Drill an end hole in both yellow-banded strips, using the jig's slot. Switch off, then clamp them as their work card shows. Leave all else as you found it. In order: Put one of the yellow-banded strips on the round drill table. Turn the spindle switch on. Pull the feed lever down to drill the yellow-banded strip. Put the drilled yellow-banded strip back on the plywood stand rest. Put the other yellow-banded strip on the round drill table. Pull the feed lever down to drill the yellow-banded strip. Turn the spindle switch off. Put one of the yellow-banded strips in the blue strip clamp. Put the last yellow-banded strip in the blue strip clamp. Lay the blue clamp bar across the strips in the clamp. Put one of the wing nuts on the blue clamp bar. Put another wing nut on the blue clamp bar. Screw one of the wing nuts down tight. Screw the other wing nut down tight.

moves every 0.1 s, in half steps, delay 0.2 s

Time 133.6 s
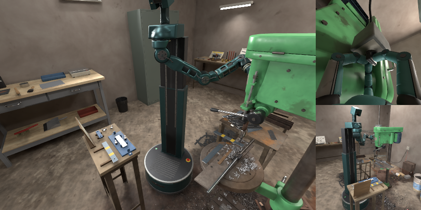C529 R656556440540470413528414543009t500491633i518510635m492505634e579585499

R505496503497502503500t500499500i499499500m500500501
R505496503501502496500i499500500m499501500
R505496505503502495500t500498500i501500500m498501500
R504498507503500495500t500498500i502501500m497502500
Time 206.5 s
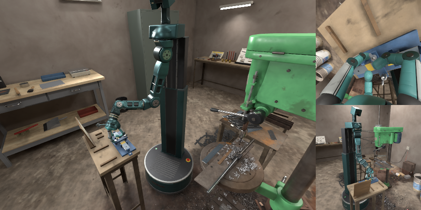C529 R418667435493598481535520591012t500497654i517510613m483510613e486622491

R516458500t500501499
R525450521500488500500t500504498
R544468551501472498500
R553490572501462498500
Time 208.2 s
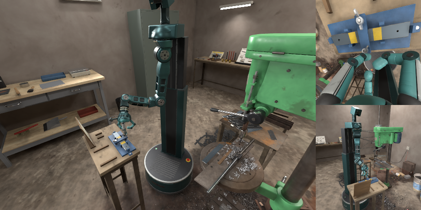C529 R435666453500598479502521598010t500500653i517510613m483510613e498625499

R517500469
R507502458
R487502457t500496502
R465502470
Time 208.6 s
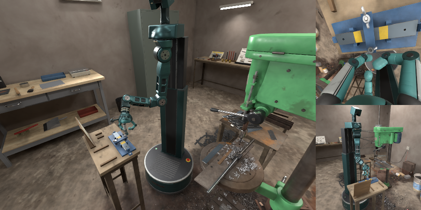C529 R438666448500598479502521598012t500503651i517510613m483510613e499625499

R453502490t500496502
R455500513t500496502
R466500532
R488500544
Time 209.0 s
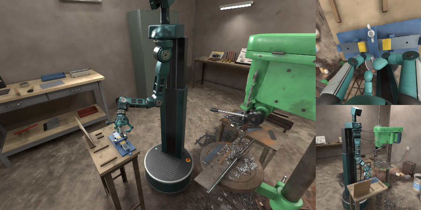C529 R429666446500598479502521598012t500497654i517510613m483510613e492624496

R511500544t500502499
R530500535t500504499
R543500518t500505498
R546500498t500506497
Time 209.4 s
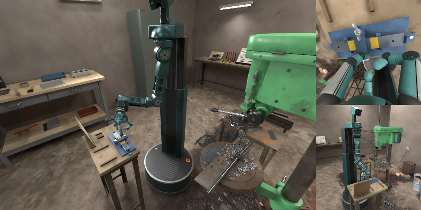C529 R430666454500598479502521598013t500495655i517510613m483510613e494625498

R544502476t500506497
R527502462
R505502452
R483502456t500497502
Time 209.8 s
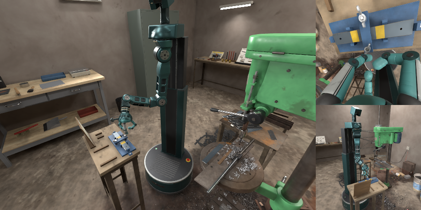C529 R438666449500598479502521598013t500505650i517510613m483510613e500625499

R462502471
R455500492t500495502
R455500515t500495502
R468500533t500496501
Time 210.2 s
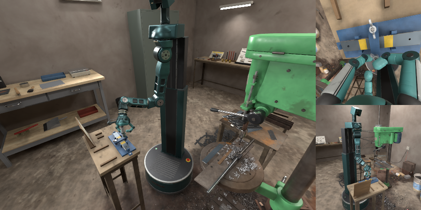C529 R432666444500598479502521598011t500502652i517510613m483510613e493624496

R488500544
R511500544t500501500
R530500535
R543500516
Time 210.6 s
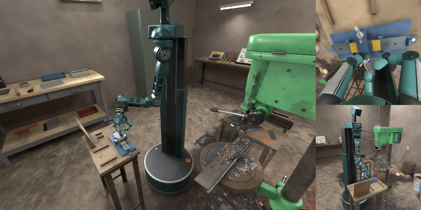C529 R429666453500598479502521598013t500495655i517510613m483510613e492624498

R547500496t500506497
R542502476t500506497
R527502460t500503498
R505502452
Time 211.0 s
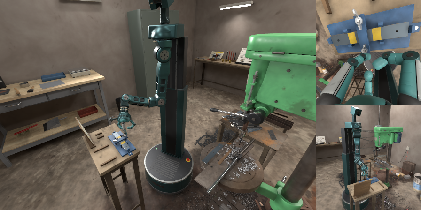C529 R436666453499598479502521598011t500503651i517510613m483510613e500625499

R481502456t500497502
R462502473t500496503
R452502493t500495503
R457500515t500495503
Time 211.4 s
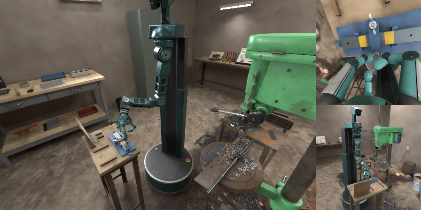C529 R433667444500598479502521598011t500502651i517510613m483510613e495625497

R470500535
R491500543
R513500543
R531500533t500503498
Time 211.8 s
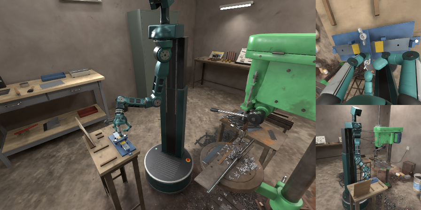C529 R428667451500598479502521598012t500496655i517510613m483510613e491624497

R543500516
R545500493t500505497
R542502474t500505497
R525502459
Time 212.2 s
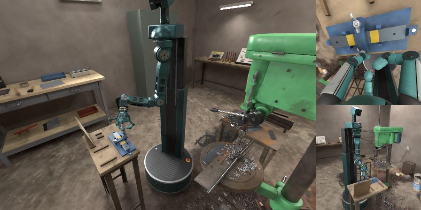C529 R436667453499598479502521598011t500501652i517510613m483510613e499625499

R502502453
R478502459t500497502
R462502473t500496503
R454502494t500495503
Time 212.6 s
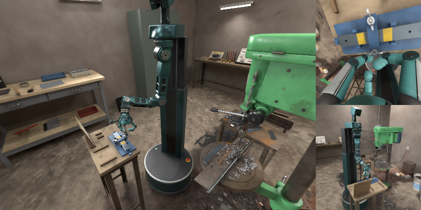C529 R436667446500598479502521598013t500505650i517510613m483510613e497625498

R456500517t500495503
R470500535t500497502
R492500545
R512500540t500501499
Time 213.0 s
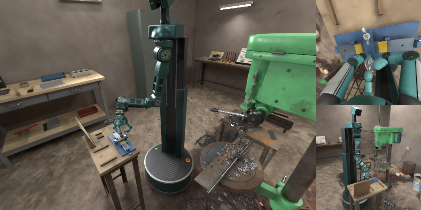C529 R428667449500598479502521598012t500496655i517510613m483510613e491624496

R528500528t500503498
R534500513
R535500499t500506497
R532500490t500506497
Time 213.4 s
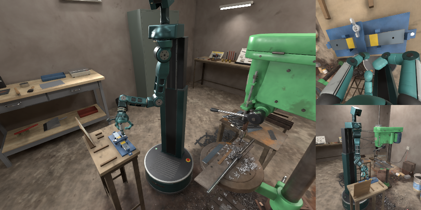C529 R432667454499598479502521598012t500496655i517510613m483510613e496625499

R531502484t500506497
R532502482t500505497
R532500480
R532500482
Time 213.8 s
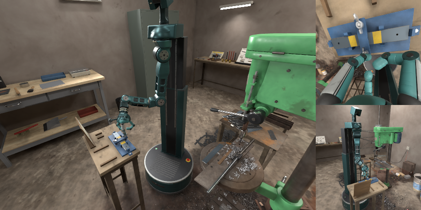C529 R433667452497598479503521598011t500502651i517510613m483510613e499625499

Rt500497502
hold
R531502494
Rt500493504
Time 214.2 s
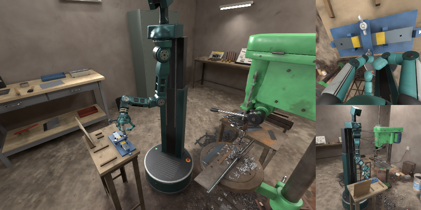C529 R433667450497598479503521598014t500507648i517510613m483510613e499625499

R529502491t500492504
R528502487t500491505
R529502485t500490506
R527502484
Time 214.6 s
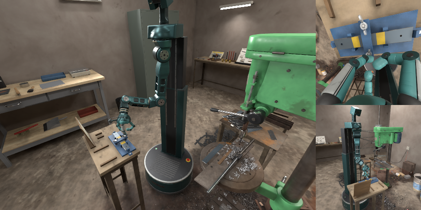C529 R434667450497598480502520598015t500508648i517510613m483510613e499625499

R525502484t500488507
R524500481t500487508
Rt500485509
R523502485t500483509
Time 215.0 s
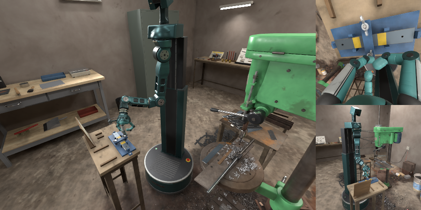C529 R434667449498598480502520598016t500510647i517510613m483510613e498625498

Rt500481510
Rt500479511
Rt500478511
R521504485t500476512
R516504479t500474512
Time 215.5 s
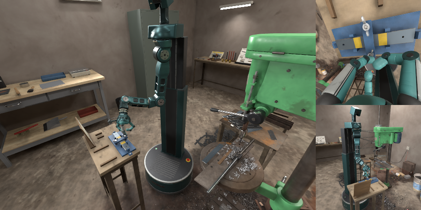C529 R434667449498598480502520598016t500510647i517510613m483510613e498625498

R511504476t500473513
R506506477t500472512
R491502487t500499500
R486500496t500513495
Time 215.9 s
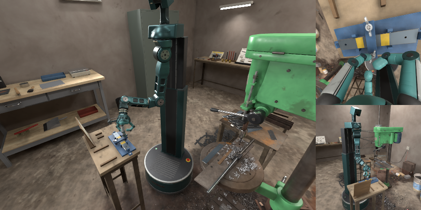C529 R435667446500598479502521598018t500487659i517510613m483510613e496625497

R489500501t500516494
Rt500511495
R500498500
hold
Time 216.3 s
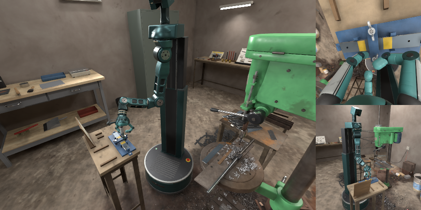C529 R433667445500598479502521598011t500498654i517510613m483510613e495625497

R501500498
R496500501
R491500502
R487500503
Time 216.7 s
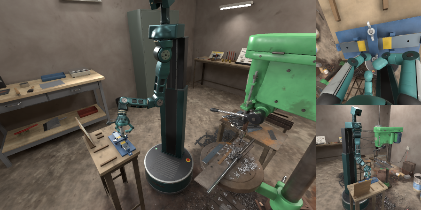C529 R433667445500598479502521598010t500500653i517510613m483510613e494625497

R486500505
R488500507
R492500506
R495500505
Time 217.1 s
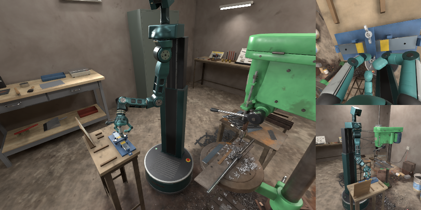C529 R430667446500598479502521598010t500500653i517510613m483510613e492624496

hold
hold
hold
R498500506
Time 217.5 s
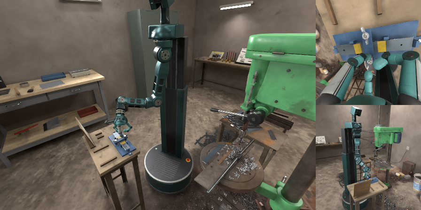C529 R429667447500598479502521598010t500499653i517510613m483510613e492624496

R495500511
R494500515t500502499
R496500515
R496500515t500506497
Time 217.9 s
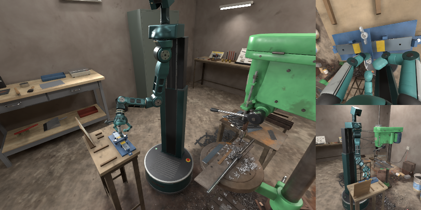C529 R429667448500598479502521598013t500495655i517510613m483510613e492624497

R496502515t500508496
hold
hold
Rt500512494
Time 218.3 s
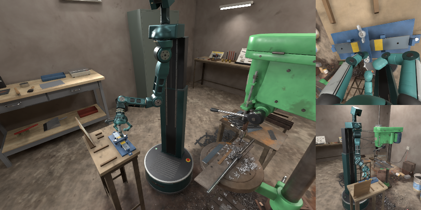C529 R429667449500598478502522598015t500491656i517510613m483510613e492624497

hold
R497502510t500514493
R498502514t500515492
R499502518t500516492
R501502519t500517491
Rt500521489
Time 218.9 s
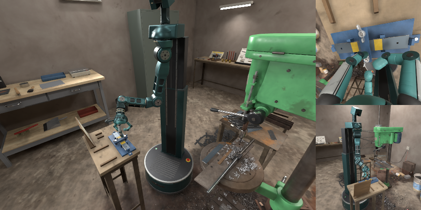C529 R429667450500598478502522598016t500491656i517510613m483510613e492624497

Rt500522488
Rt500521488
Rt500522488
Rt500523487
